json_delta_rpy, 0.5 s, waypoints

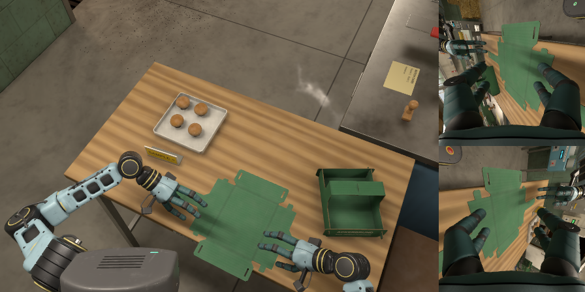R 383 -129 104, -1 82 -57, -1 57 82, 81, tips 19 -49 131, 19 48 132, -19 48 132, -19 -48 132. L 381 127 104, 1 -82 -57, -1 57 -82, 80, tips 19 48 131, 19 -48 132, -19 -48 132, -19 48 132. Base. Camera 40 -179 1159, 46 27 -85, 47 -88 -3

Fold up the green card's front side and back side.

{"right": {"position": {"x": -2.2, "y": -2.8, "z": -52.1}, "rotation": {"roll": -0.3, "pitch": 0.0, "yaw": -0.1}, "thumb": {"thumb_x": 0.0, "thumb_y": 0.8, "thumb_z": -0.2}, "index": {"index_x": 0.0, "index_y": 0.3, "index_z": -1.2}, "middle": {"middle_x": 0.0, "middle_y": 0.3, "middle_z": -1.2}, "ring": {"ring_x": 0.0, "ring_y": -0.3, "ring_z": -1.2}}, "left": {"position": {"x": -2.0, "y": -3.4, "z": -51.5}, "rotation": {"roll": -0.1, "pitch": 0.0, "yaw": 0.0}, "grip": 0.70, "thumb": {"thumb_x": 0.0, "thumb_y": -0.4, "thumb_z": -0.9}, "index": {"index_x": 0.0, "index_y": -0.6, "index_z": -0.9}, "middle": {"middle_x": 0.0, "middle_y": -0.6, "middle_z": -0.9}, "ring": {"ring_x": 0.0, "ring_y": 0.6, "ring_z": -0.9}}, "base": {"forward": -0.1, "left": -0.1, "turn_left": 0.0}}
